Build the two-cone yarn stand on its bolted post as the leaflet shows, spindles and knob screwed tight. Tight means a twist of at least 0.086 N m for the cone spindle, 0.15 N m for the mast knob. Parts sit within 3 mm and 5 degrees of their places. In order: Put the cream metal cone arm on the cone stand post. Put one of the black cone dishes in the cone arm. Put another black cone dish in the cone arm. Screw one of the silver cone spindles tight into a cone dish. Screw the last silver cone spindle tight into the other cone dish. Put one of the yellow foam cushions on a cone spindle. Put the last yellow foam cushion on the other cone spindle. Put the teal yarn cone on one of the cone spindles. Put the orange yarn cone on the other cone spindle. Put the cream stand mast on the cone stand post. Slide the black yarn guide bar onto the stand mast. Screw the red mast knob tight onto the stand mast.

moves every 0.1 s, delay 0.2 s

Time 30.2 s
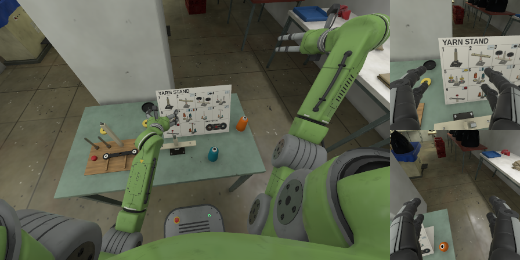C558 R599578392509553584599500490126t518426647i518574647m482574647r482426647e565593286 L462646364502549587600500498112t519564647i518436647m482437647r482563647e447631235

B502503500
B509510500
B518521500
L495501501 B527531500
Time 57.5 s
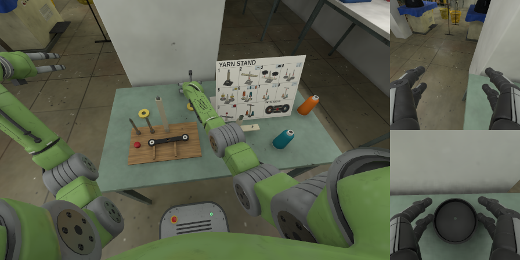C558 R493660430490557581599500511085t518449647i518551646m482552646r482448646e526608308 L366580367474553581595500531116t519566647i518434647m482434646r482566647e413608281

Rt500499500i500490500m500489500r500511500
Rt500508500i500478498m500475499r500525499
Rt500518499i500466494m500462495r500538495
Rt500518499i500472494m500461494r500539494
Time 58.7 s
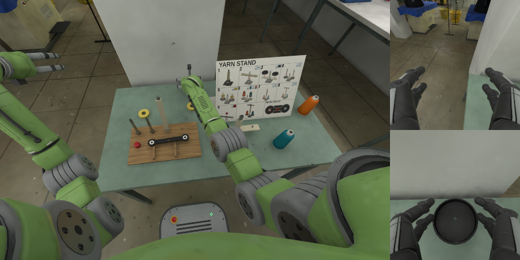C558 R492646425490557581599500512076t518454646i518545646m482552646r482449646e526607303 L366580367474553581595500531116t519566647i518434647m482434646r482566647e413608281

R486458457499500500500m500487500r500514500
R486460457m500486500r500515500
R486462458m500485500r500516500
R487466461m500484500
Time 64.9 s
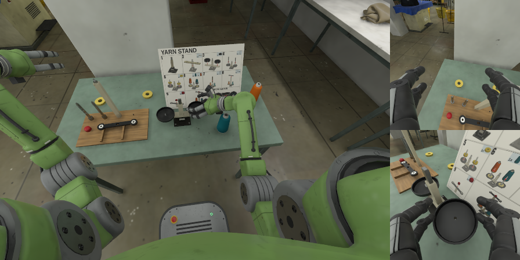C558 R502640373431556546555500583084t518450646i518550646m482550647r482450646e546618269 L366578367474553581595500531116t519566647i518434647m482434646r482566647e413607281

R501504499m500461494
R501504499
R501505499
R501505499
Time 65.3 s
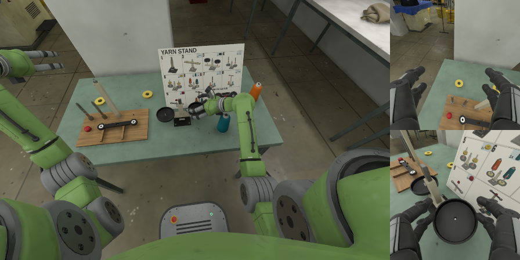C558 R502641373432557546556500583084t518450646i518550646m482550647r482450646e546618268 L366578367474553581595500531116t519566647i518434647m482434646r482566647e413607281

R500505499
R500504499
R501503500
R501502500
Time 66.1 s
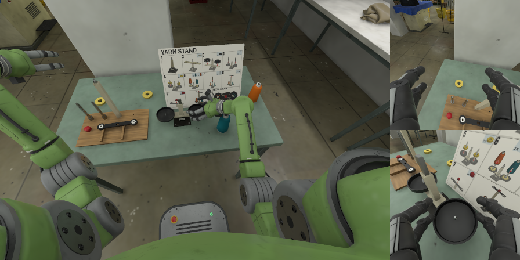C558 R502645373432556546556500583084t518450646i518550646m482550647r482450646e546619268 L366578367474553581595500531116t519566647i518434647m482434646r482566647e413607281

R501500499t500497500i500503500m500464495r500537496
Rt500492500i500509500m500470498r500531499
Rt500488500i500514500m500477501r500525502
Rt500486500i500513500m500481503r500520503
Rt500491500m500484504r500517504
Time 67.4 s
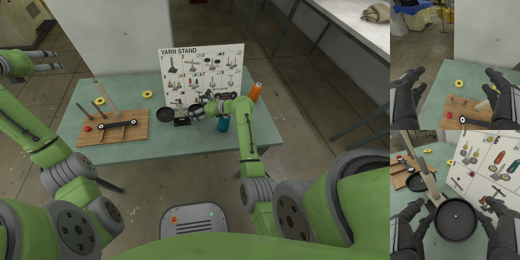C558 R502645373432557546556500583116t518434647i518566647m482552650r482449650e546619268 L366578367474553581595500531116t519566647i518434647m482434646r482566647e413607281

Rm500508498r500490498
Rm500511497r500490497
hold
Rm500506498
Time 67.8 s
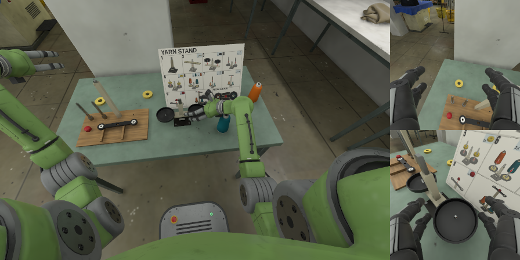C558 R502645373432557546556500583116t518434647i518566647m482558649r482440649e546619268 L366578367474553581595500531116t519566647i518434647m482434646r482566647e413607281

R501499499501500501500r500498499
Rr500499500
hold
hold
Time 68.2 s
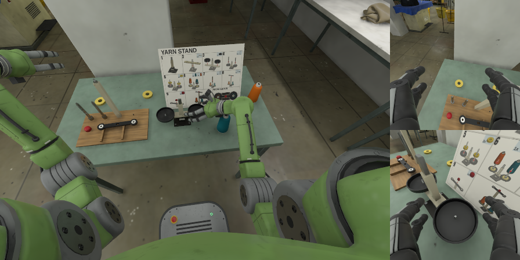C558 R502645373431556546556500583116t518434647i518566647m482565646r482435647e547620267 L366578367474553581595500531116t519566647i518434647m482434646r482566647e413607281

R501490499 L501501499499500500500t500497500i500502500m500503500r500498500
R502479498 L501503499497500499500t500491500i500508500m500508500r500493500
R503466498 L501504499495500498500t500488500i500512500m500513500r500488500
R505457498e501490507 L500506499494499498500t500491500i500512500m500513500r500488500
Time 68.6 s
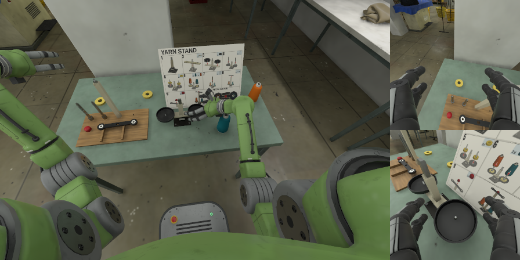C558 R502641373431555547556500583116t518434647i518566647m482566646r482434647e547618267 L366579367474555580595500531109t519562647i518437647m482437646r482563647e413606281

R516452500500504500500e502495508 L500508500492499498500t500494500i500512500m500513500r500488500
R529454503500509501500e504497507 L500510500491500497500t500496500i500512500m500513500r500488500
R540461506500512501500e506499507 L500512500490500496500t500495500i500512500m500513500r500488500
R546467508500514500500e507498507 L500513500489499496500t500493500i500512500m500512500r500488500
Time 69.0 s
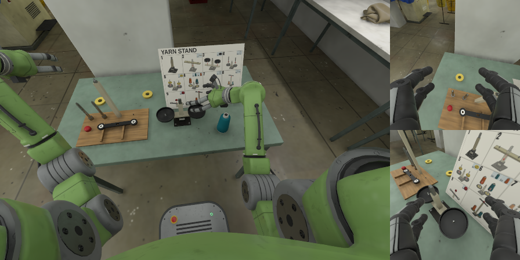C558 R509621373434555551561500579116t518434647i518566647m482566646r482434647e548615270 L366583367476564573595500531083t518552647i518453647m482454646r482548647e412602284

R548472509500515500500e508498508 L500515501487499496500t500492500i500512500m500512500r500488500
R549474510500516500500e509499510 L499516501486499495500t500491500i500512500m500512500r500488500
R550476510500517500500 L499517500486499495500t500491500i500512500m500512500r500488500
R550476510501517500500 L499517500486499495500t500489500i500512500m500510500r500488500
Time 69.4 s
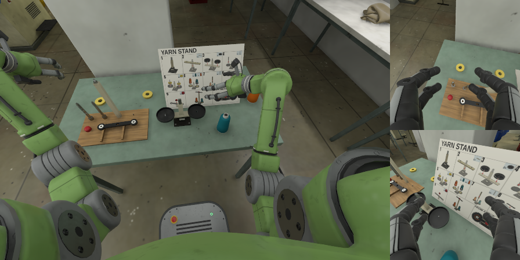C558 R527610377445555563575500566116t518434647i518566647m482566646r482434647e550615272 L366590367479576561595500532062t518544647i518466647m482467646r482535647e412599286

R550476510501517500500 L499517501487499495500t500488500i500505500m500505500r500495500
R550476510501517500500e512494513 L499518501487499495500t500488500i500504500m500504500r500495500
R550477510501517500500e513496517 L499518500487499495500t500498499i500504499m500503499r500496499
R551478510500517500500 L500518500487499496500t500492497i500516495m500515495r500484495
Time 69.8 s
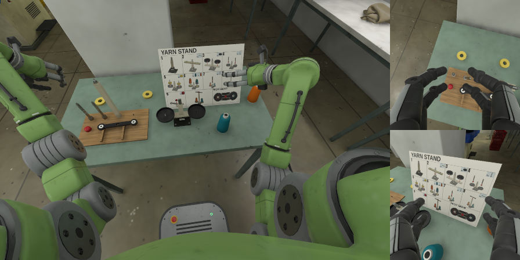C558 R549600382462554575589501545116t518434647i518566647m482566646r482434647e554612275 L365599367485589544594500534037t518530647i518477647m482477646r482524647e411591291

R551477510500517500500 L500519501487499496500t500495500i500501500m500500501r500499500
R550478510501517500500 L499520501487499495500t500493499i500506498m500506499r500494498
R549478510501517499500 L499519500488499495500t500502501i500493502m500493502r500507502
R549479510501517499500 L499519500489499496500t500500501
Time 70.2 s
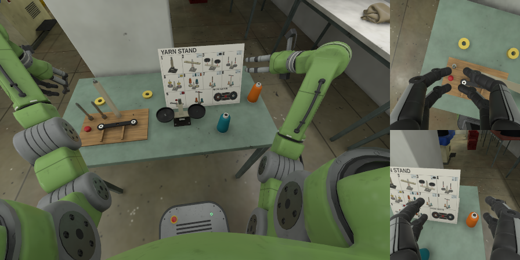C558 R571590386481554582598501522116t518434647i518566647m482566646r482434647e560608281 L365607368491597524594500535021t518522646i518484645m482484645r482516645e409584296

R544481509501515500500 L499518500491500497500
R538484508501513500500 L500517500492500497500m500498501
R530487506501511499500 L500515499494500498500
R521490504501508499500 L500514499495500498500
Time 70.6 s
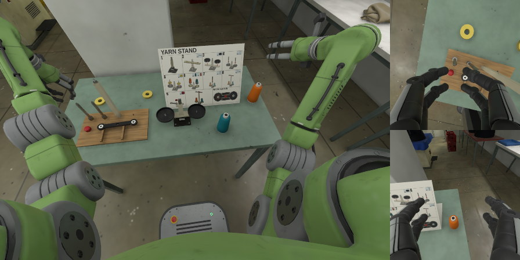C558 R592582390499553585600501500116t518434647i518566647m482566646r482434647e566602287 L364616367497600508593500536026t518521647i518480646m482479646r482520646e407578301

R511495501e502496504 L500514499496499499500e497503507
R503498499500502500500 L501512499498499499500
L501510499
R500499499 L500507499
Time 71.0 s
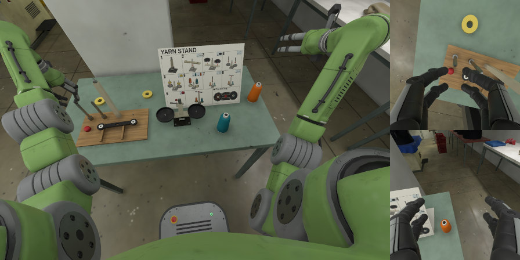C558 R600578392508553584600501490116t518434647i518566647m482566646r482434647e568598290 L364623367500600500593500537026t518521647i518479646m482479647r482521646e405577304

L500504498
hold
L501499499
hold
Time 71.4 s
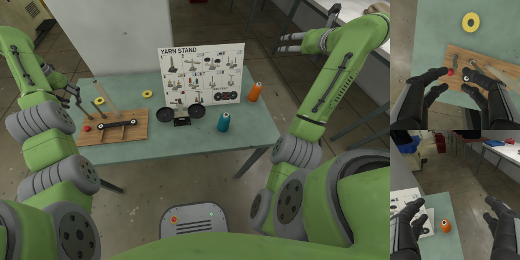C558 R600578392508553584599501490116t518434647i518566647m482566646r482434647e568598290 L364625367500600500593500537026t518521647i518479646m482479647r482521646e405579304

L501500499
L501506498
L501514498
L501519498
L501521498499501500500
L501518498
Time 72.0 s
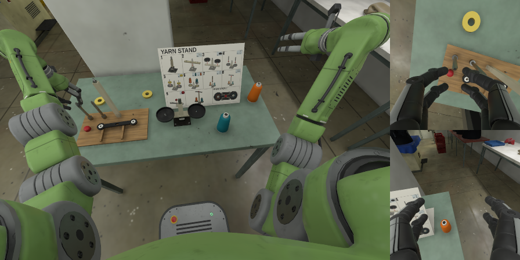C558 R600578392508553584599501490116t518434647i518566647m482566646r482434647e568598290 L364628367500600500593500537026t518521647i518479646m482479647r482521646e406581304

L501511499
L501505499
hold
hold
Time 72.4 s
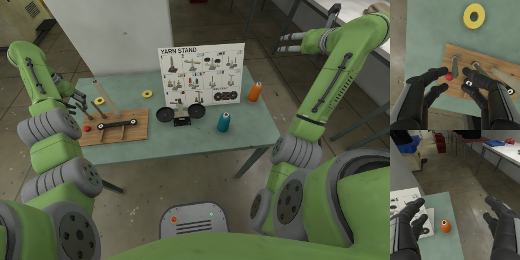C558 R600578392508553584599501490116t518434647i518566647m482566646r482434647e568598290 L364636367500600499593500536026t518521647i518479646m482479647r482521646e406585304

hold
L500499498501499501500t500495500i500504501m500505500r500496501
L500499497
Lt500495500i500505500m500505500r500495500
Lt500495500i500506500m500505500r500494500
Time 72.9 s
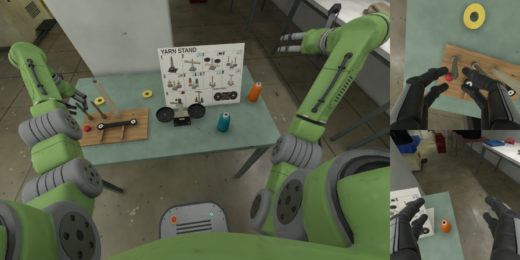C558 R600578392508553584599501490116t518434647i518566647m482566646r482434647e568598290 L364637367499600500593501537022t518518647i518481647m482481647r482519647e406587303

Lt500495500i500506500m500505500r500494500
Lt500495500i500506500m500505500r500494500
Lt500495498i500507497m500507497r500493497
Lt500488494i500517491m500516492r500484492
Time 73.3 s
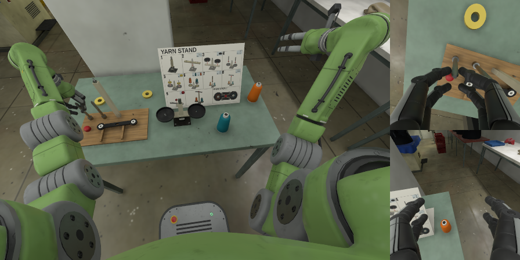C558 R600578392508553584599501490116t518434647i518566647m482566646r482434647e568598290 L364636367499600500593501537011t518513647i518486647m482486647r482514647e406587303

L500499499t500484492i500523488m500520489r500480489
Lt500486493i500520490m500514493r500486493
Lt500486493i500521490m500514493r500486493
L501498498
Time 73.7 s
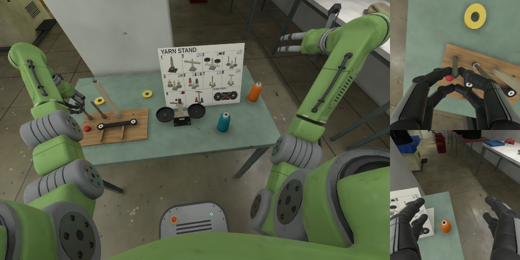C558 R600578392508553584599501490116t518434647i518566647m482566646r482434647e568598290 L364637367499600500593500537007t518511646i518488646m482494643r482505644e406586303

L501491498m500515493
L501482499
L501471500
L503462500501500500500
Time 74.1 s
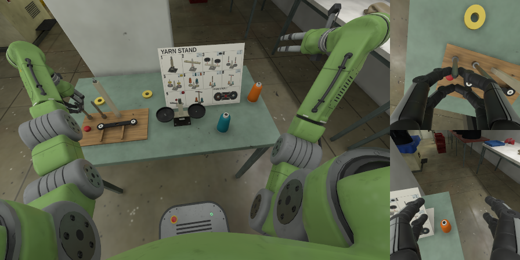C558 R600578392508553584599501490116t518434647i518566647m482566646r482434647e568598290 L364634367499600500593500537007t518511646i518488646m482495644r482505644e406586303

L508452501502501501500
L513447502503501502500
L521446505504502502500e512475501
L528450507506503503500
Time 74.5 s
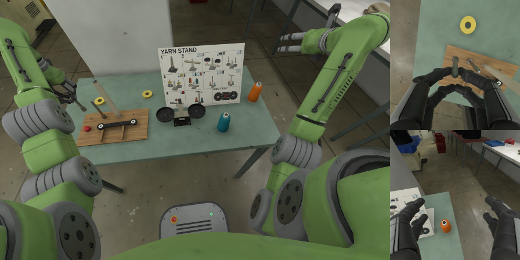C558 R600578392508553584599501490116t518434647i518566647m482566646r482434647e568598290 L366617368498600503593501536007t518511646i518488646m482495644r482506644e407576303

L536457509508504504500
L542464510509505504500m500513493
L547470510509506503500
L551477509510506503500
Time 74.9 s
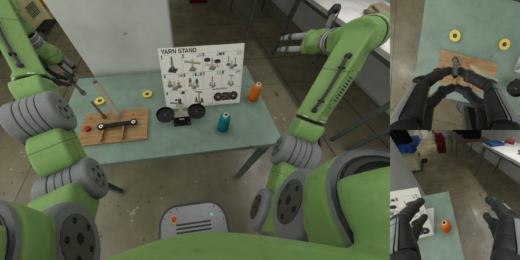C558 R600578392508553584599501490116t518434647i518566647m482566646r482434647e568598290 L381595372492599515595503530007t518511646i518488646m482495644r482506644e417568301

L554484508509506502500
L556489507508506501500
L557493506507507500500e528507492
L558497505506507500500e527506490
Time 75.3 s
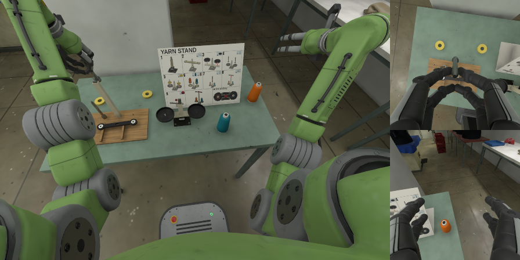C558 R600578392508553584599501490116t518434647i518566647m482566646r482434647e568598290 L401588376491595528597503523007t518511646i518488646m482495644r482506644e426570298

Re500499501 L558501503504507499500e526508494
L558504502502507498500
L557507501500507498500
L557510499499507498500
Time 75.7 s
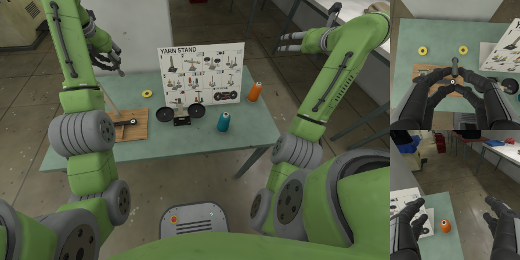C558 R600577392508553584599501490116t518434647i518566647m482566646r482434647e568597290 L426586378494593537599501513007t518511646i518488646m482495644r482506644e438573294

L556512498497507498500
Re500499501 L555513497495507498500e521502503
L554515495493506498500
L553517494492506498500
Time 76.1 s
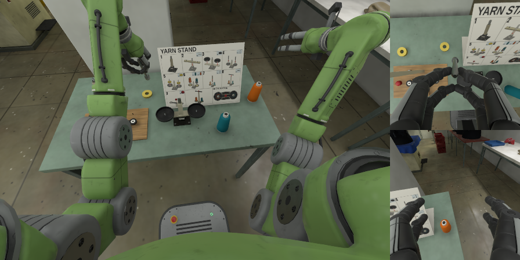C558 R600577392508553584599501490116t518434647i518566647m482566646r482434647e568597290 L454592378500594533600500502007t518511646i518488646m482495644r482506644e451575293

Re500499501 L552518493492506499500e521499507
L551520492491506500500e522499508
Re501501502 L550522490490506500500e522496509
L547523489489505500500e522496510
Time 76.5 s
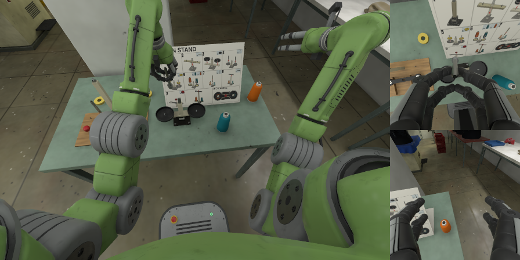C558 R600577392508553584599501490116t518434647i518566647m482566646r482434647e568597289 L475599375503597522600499494007t518511646i518488646m482495644r482506644e458574294

L542524489490505501500e521501512
L536522490491505502500e520503511
L528522491493503501500e516505508
L520519493495502501500e511505505
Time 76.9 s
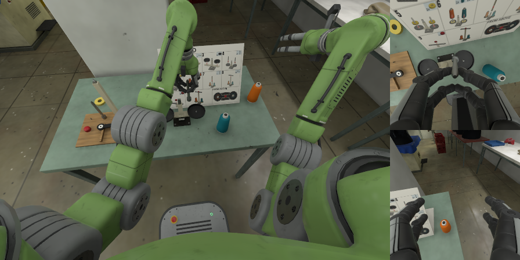C558 R599578392508553584599501490116t518434647i518566647m482566646r482434647e567598290 L496612370501600504599500486007t518511646i518488646m482495644r482506644e470575298

L510516495e506506502
L504512497
L500507498
hold
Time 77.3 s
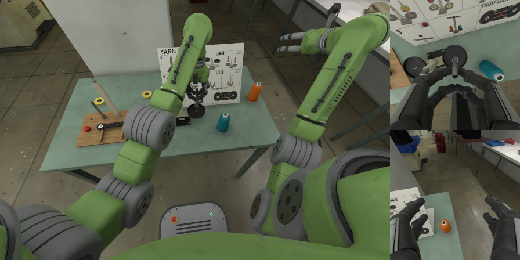C558 R599578392508553584599501490116t518434647i518566647m482566646r482434647e567598290 L502618368499600500599500484007t518511646i518488646m482495644r482506644e473576299

hold
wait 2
L498499498
hold
L498499499
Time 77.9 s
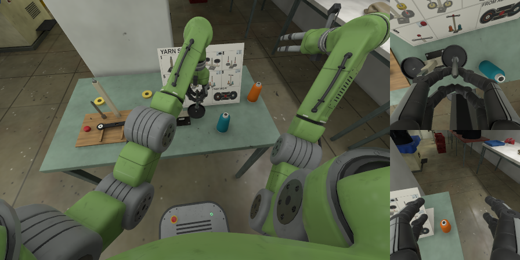C558 R599578392508553584599501490116t518434647i518566647m482566646r482434647e567598290 L502620368500600500599500484007t518511646i518488646m482495644r482506644e473578299

hold
hold
hold
L499501498500501500500
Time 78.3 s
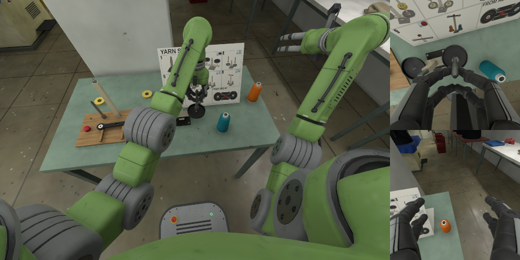C558 R599578392508553584599501490116t518434647i518566647m482566646r482434647e568598290 L502620368500600500599500484007t518511646i518488646m482495644r482506644e473578299

L499504498
L499505498
L499504498
L499503499
L499503499
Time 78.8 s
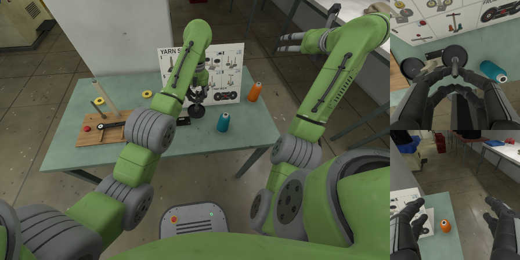C558 R599578392508553584599501490116t518434647i518566647m482566646r482434647e567598290 L502621368500600500599500483007t518511646i518488646m482495644r482506644e473579299

L499503498
L499503498501500500500
L499502499
L499501499
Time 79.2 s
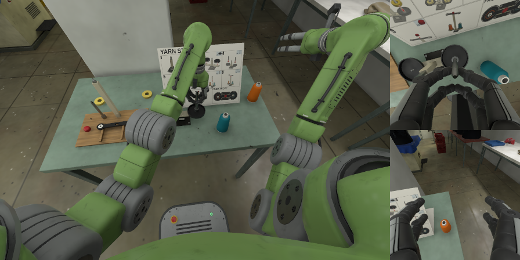C558 R599578392508553584599501490116t518434647i518566647m482566646r482434647e567598290 L502623367500600500599500483007t518511646i518488646m482495644r482506644e473581298

hold
hold
L495500500500525500500
L492500502500550500500
L491500503500558500500
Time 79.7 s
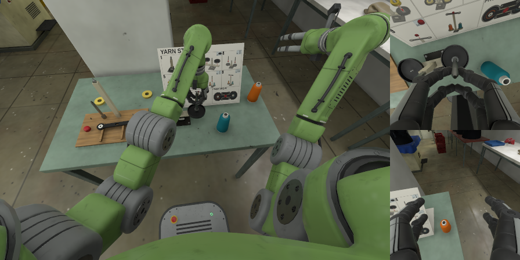C558 R599578392508553584599501490116t518434647i518566647m482566646r482434647e567598290 L502624368500600501598501478007t518511646i518488646m482495644r482506644e472582298

L492500505500559500500
L494499506500559500500e499500509
L496499507500559500500e500496509
L498500508500560500500e501496509
